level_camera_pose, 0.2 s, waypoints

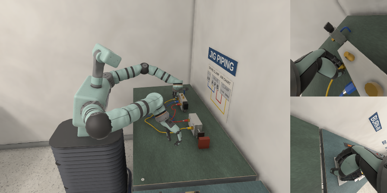R 102 567 669, 0 100 0, 75 0 -66, 25, tips 13 20 105, 17 58 105, 3 58 105. L 224 727 1404, 0 100 0, 12 0 -99, 9, tips 11 -28 104, 18 -49 107, 3 -50 105. Base. Camera 781, -2 44 90, 100 5 0
R525642417500600500575500434025t500500500i500500500m500500500 L556682601500600500512500401009t500500500i500500500m500500500 B500500500

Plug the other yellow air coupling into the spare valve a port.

R525642417500600500575500434024m500500501 L550683601499600500507500400025t501508501i500491499m499492500
